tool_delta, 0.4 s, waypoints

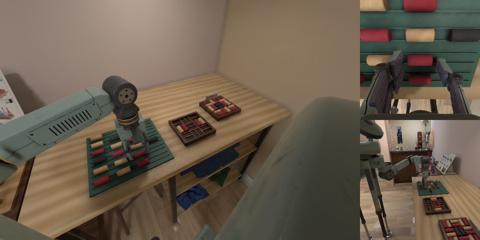R -159 426 329, 0 100 0, 87 0 48, 54. Base. Camera 473, 0 65 76, 100 0 0

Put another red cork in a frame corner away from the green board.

R500500506500500499485 B500500500
